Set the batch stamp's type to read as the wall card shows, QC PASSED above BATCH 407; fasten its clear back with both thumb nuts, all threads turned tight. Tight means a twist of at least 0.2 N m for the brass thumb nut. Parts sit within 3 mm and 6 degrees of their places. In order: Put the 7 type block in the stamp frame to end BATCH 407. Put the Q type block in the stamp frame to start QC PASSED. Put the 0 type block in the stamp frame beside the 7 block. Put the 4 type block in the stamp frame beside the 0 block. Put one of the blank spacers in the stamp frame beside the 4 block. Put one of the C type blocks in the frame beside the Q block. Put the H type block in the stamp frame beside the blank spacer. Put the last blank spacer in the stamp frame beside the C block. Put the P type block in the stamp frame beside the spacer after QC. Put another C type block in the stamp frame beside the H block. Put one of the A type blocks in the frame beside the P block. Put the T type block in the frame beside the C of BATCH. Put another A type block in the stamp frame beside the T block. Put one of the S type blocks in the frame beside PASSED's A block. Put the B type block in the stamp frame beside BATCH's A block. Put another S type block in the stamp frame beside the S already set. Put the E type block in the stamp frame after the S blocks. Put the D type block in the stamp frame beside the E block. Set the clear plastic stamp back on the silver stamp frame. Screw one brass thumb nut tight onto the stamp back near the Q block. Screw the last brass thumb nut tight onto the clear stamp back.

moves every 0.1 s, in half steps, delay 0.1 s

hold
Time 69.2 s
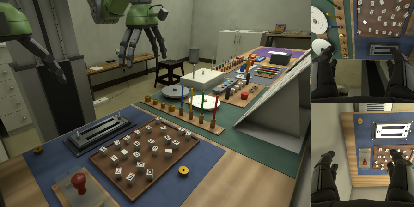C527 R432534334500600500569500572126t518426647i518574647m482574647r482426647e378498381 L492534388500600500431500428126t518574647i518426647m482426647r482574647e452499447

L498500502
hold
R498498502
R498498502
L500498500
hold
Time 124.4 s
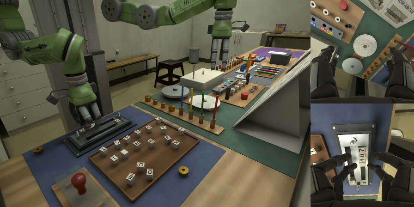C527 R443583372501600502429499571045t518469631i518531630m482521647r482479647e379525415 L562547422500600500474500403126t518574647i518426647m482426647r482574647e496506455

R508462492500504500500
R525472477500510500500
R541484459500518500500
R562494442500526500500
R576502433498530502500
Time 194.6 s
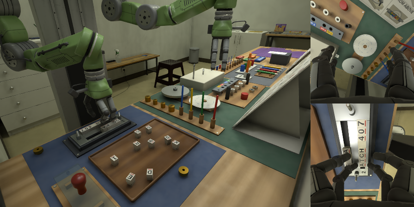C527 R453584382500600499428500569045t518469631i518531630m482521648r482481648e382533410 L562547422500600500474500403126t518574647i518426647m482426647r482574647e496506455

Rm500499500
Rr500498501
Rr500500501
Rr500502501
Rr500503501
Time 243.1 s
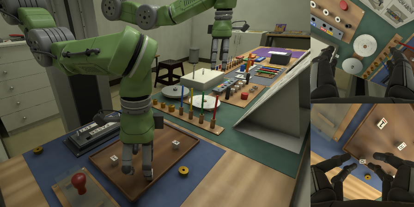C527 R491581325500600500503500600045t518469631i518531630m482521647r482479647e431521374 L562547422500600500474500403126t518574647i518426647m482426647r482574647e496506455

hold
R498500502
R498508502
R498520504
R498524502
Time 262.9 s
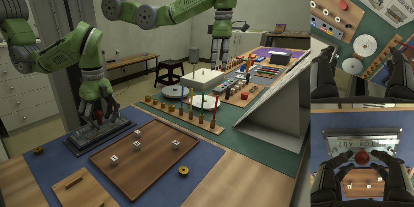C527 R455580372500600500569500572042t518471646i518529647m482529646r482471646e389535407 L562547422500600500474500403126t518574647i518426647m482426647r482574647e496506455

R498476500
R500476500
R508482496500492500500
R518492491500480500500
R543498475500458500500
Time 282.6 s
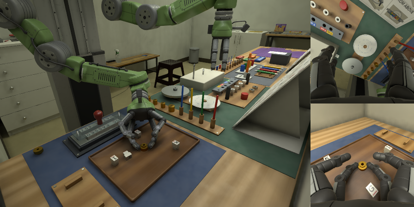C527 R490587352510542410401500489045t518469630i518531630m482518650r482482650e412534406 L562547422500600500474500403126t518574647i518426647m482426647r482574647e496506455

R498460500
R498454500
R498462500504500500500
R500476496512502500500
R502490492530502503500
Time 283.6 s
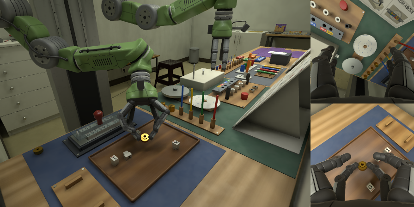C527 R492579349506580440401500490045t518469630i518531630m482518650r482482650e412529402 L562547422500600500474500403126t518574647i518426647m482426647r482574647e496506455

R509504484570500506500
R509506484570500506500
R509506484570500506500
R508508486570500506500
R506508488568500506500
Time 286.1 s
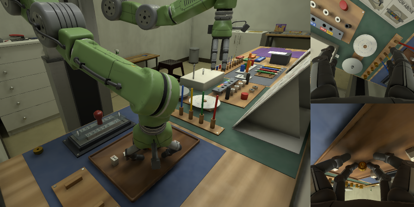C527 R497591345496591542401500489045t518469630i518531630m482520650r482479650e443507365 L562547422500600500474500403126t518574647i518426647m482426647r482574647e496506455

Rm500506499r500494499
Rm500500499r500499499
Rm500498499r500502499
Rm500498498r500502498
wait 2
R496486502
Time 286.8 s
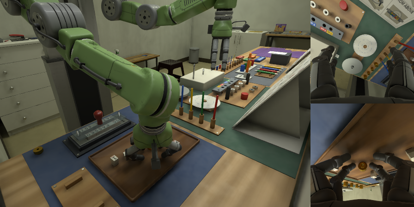C527 R497591345496591542401500489045t518469630i518531630m482526647r482475647e443507365 L562547422500600500474500403126t518574647i518426647m482426647r482574647e496506455

R496472502
R498458502
R498454502
R498462502496500500500
R496476502486500500500
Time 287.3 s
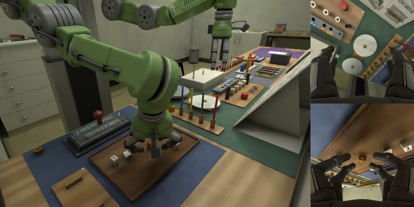C527 R497583345496591541401500489046t518469630i518531630m482526647r482474647e441507366 L562547422500600500474500403126t518574647i518426647m482426647r482574647e496506455

R496486506470498497500
R496488510454498494500
R496488512442498494500
R496488514434498492500
R497490516430498492500
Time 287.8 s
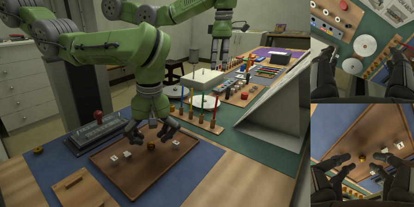C527 R496580346499600506401500488046t518469630i518531630m482526647r482474647e432516380 L562547422500600500474500403126t518574647i518426647m482426647r482574647e496506455

R497490516430498492500
R498492514430498492500
R495494516430498492500
R495496518430498490500
R495498518430498490500
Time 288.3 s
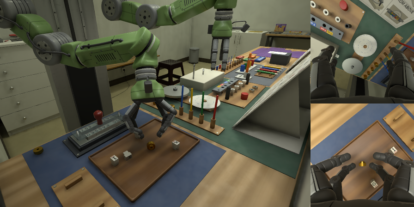C527 R496577348507585447401500487046t518469630i518531630m482526647r482474647e418526398 L562547422500600500474500403126t518574647i518426647m482426647r482574647e496506455

R495502518432498492500
R495504518436498492500
R498506514452498492500
R498506508468498495500
R498508504482500497500
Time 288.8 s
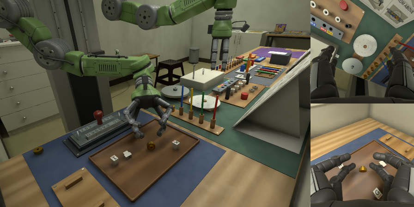C527 R496577351513549414401500485046t518469630i518531630m482526647r482474647e412531405 L562547422500600500474500403126t518574647i518426647m482426647r482574647e496506455

R496508502
R496506500
hold
hold
hold
R496510500
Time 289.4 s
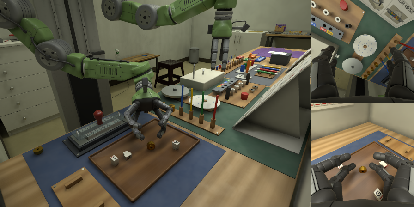C527 R496578351513542410401500485046t518469630i518531630m482526647r482474647e413532406 L562547422500600500474500403126t518574647i518426647m482426647r482574647e496506455

R496522502
R496530502
R498530502
R496526500
R498516500
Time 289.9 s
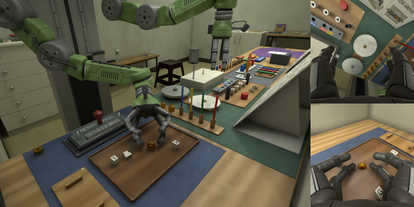C527 R495584352513542410401500486046t518469630i518531630m482526647r482474647e414533406 L562547422500600500474500403126t518574647i518426647m482426647r482574647e496506455

R498508500
hold
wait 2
Rm500492501r500508501
hold
Rm500491501r500509501
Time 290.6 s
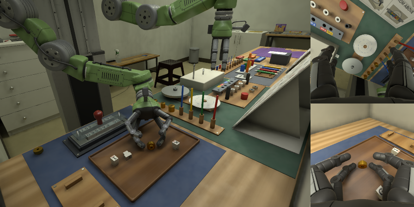C527 R496586351513542410401500485046t518469630i518531630m482522648r482478648e415533406 L562547422500600500474500403126t518574647i518426647m482426647r482574647e496506455

Rm500490499r500511499
Rm500489499r500511498
Rm500488498r500513497
hold
Rm500487496
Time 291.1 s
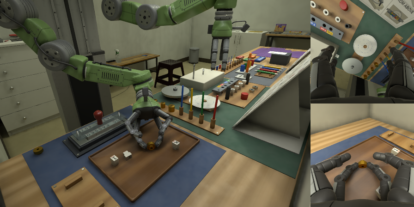C527 R496586352513542410401500485045t518469630i518531630m482518650r482483649e415533406 L562547422500600500474500403126t518574647i518426647m482426647r482574647e496506455

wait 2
R496488500
R496476500
R498462500
R498460500
R498468502506502500500
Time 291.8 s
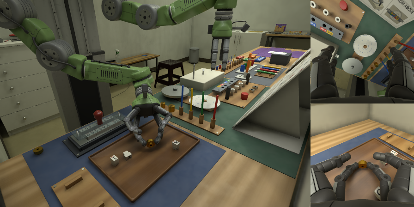C527 R495583352513542410401500485045t518469630i518531630m482518650r482483649e413533406 L562547422500600500474500403126t518574647i518426647m482426647r482574647e496506455

R500482502514502500500
R502492502528500503500
R504496504544500507500
R508496506558500510500
R510498506566500510500
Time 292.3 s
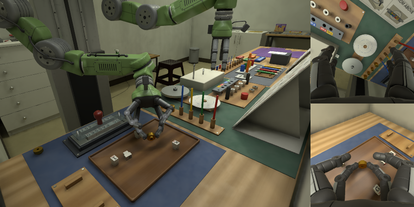C527 R496578352511559420401500486045t518469630i518531630m482518650r482483649e413531405 L562547422500600500474500403126t518574647i518426647m482426647r482574647e496506455

R510500508568500508500
R510502508570500508500
R510504508570500510500
R510504508570500510500
R508506510570500510500
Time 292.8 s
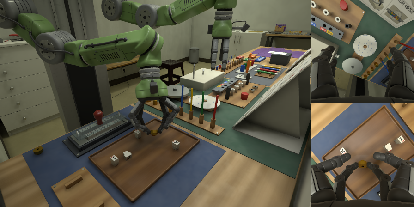C527 R499580356505594467401500486045t518469630i518531630m482518650r482483650e422524397 L562547422500600500474500403126t518574647i518426647m482426647r482574647e496506455

R508508512570500510500
R508510512568500510500
R506510514564500508500
R504506512550502506500
R502504508534502505500
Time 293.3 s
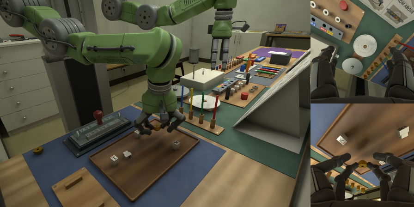C527 R502582360496598521401499485045t518469630i518531630m482518650r482483650e437514381 L562547422500600500474500403126t518574647i518426647m482426647r482574647e496506455

R498504504518500503500
R496504502
R496510502
R498514500
R498520502
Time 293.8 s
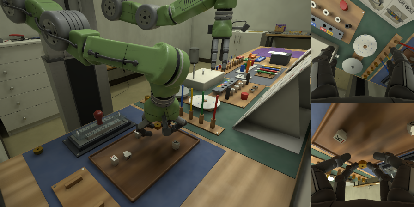C527 R502584362494591542401500485045t518469630i518531630m482518650r482483650e441511376 L562547422500600500474500403126t518574647i518426647m482426647r482574647e496506455

R498522500
R498522500
R496520500
R496514500
R496510502
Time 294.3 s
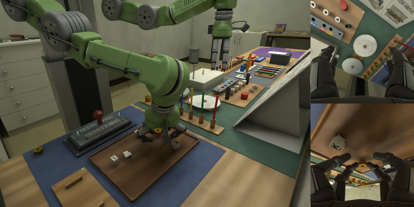C527 R502589362494591542401500485045t518469630i518531630m482518650r482483650e443512375 L562547422500600500474500403126t518574647i518426647m482426647r482574647e496506455

hold
hold
hold
Rm500506500r500492500
Rm500511500r500490500
Rm500511500r500490500
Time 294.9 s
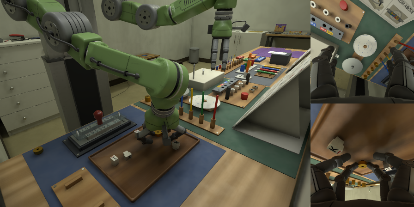C527 R502591362494591541401500486045t518469630i518531630m482519650r482482649e443512375 L562547422500600500474500403126t518574647i518426647m482426647r482574647e496506455

Rm500507499r500493499
R498498500m500500498r500499498
R498498500502500500500m500498498r500501498
Rm500498498
hold
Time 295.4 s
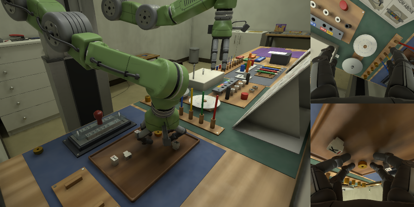C527 R502591362494591542401500485045t518469630i518531630m482527648r482473648e443512375 L562547422500600500474500403126t518574647i518426647m482426647r482574647e496506455

Rr500500499
hold
hold
R496488502
R496474502
R498462500
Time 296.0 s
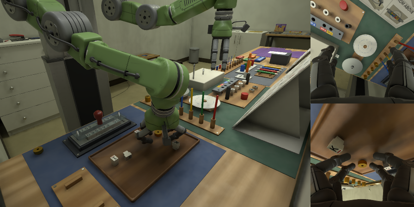C527 R502590362494590542401500486046t518469630i518531630m482526647r482474646e443511375 L562547422500600500474500403126t518574647i518426647m482426647r482574647e496506455

R496460498498502500500
R490470494496508500500
R480482487494516500500
R461490473486536500500
R439492458476558501500
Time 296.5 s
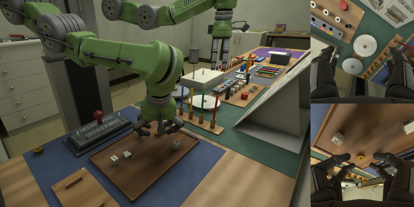C527 R500583360497592539400500494046t518469630i518531630m482526647r482474646e439513377 L562547422500600500474500403126t518574647i518426647m482426647r482574647e496506455

R422494447468578505500
R416492443466588511500
R418494443467588517500
R428498448471580519500
R447502460479562517500
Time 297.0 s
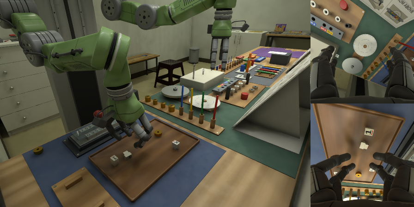C527 R483581347508599513416500554046t518469630i518531630m482526647r482474646e418524386 L562547422500600500474500403126t518574647i518426647m482426647r482574647e496506455

R465506473486542514500
R482508485492522508500
R492510496
R496508500
R498504502
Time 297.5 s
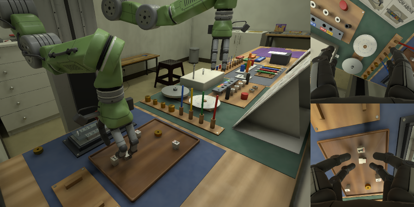C527 R475583341500600500438500579046t518469630i518531630m482526647r482474646e414526388 L562547422500600500474500403126t518574647i518426647m482426647r482574647e496506455

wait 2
R498500500
hold
R498500502
R498506502
R500516502
R500522502
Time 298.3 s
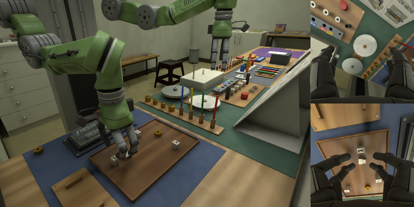C527 R475584341500600500438500578046t518469630i518531630m482526647r482474646e414526388 L562547422500600500474500403126t518574647i518426647m482426647r482574647e496506455

R500522502
R498518500
R498512500500500500500
hold
hold
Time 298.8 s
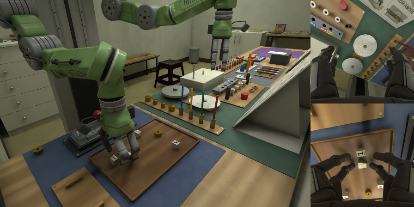C527 R475589341500600500438500578046t518469630i518531630m482526647r482474646e415527388 L562547422500600500474500403126t518574647i518426647m482426647r482574647e496506455

hold
Rm500496501r500504501
hold
Rm500496501r500504501
Rm500496501r500504501
Rm500495501r500504501
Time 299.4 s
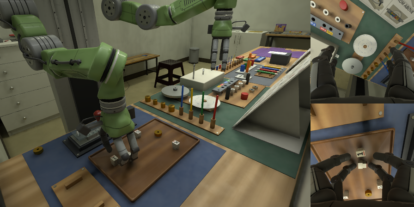C527 R475590341500600500438500578046t518469630i518531630m482523648r482477647e415527388 L562547422500600500474500403126t518574647i518426647m482426647r482574647e496506455

Rm500495500r500505500
Rm500493499r500506500
Rm500493499r500506500
Rm500493498r500506499
Rr500507498
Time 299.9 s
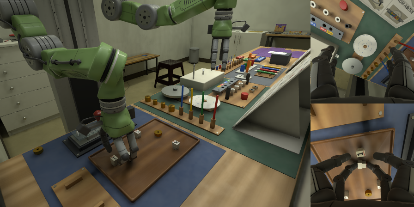C527 R475589341500600500438500578045t518469630i518531630m482518649r482481649e415527388 L562547422500600500474500403126t518574647i518426647m482426647r482574647e496506455

hold
Rr500507498
hold
R498490502
R498478502
R498468500500498500500
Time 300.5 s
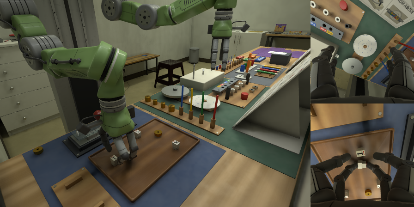C527 R475589341500600500438500578045t518469630i518531630m482518649r482482649e414527388 L562547422500600500474500403126t518574647i518426647m482426647r482574647e496506455

R500466498500492500500
R502476498500472500500
R508488496500450500500
R514498494500422500500
R520498493500402500500
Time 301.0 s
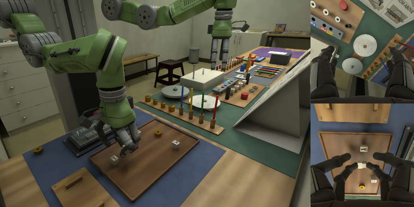C527 R477583340500600500420500560045t518469630i518531630m482518649r482482649e415525388 L562547422500600500474500403126t518574647i518426647m482426647r482574647e496506455

R522500497502390500500
R524498499500388500500
R522498503500386500500
R522498507500386500500
R522498509500386498500
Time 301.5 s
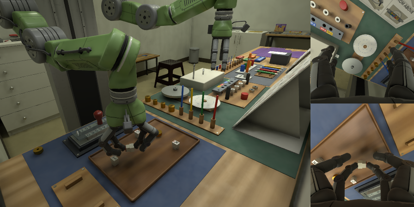C527 R483583340499600500405499468045t518469630i518531630m482518649r482482649e420521385 L562547422500600500474500403126t518574647i518426647m482426647r482574647e496506455

R520500513500388498500
R516498513500402500500
R510500512500420500500
R506506508500448498500
R502514504500472498500
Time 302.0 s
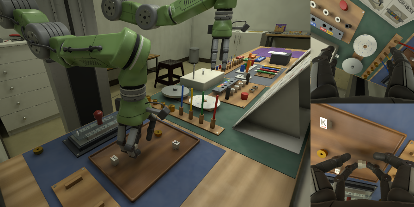C527 R487583342500600500462500407045t518469630i518531630m482518649r482482649e423518385 L562547422500600500474500403126t518574647i518426647m482426647r482574647e496506455

R498520502
R496524500500498500500
R496522500
R498516500
R498510502
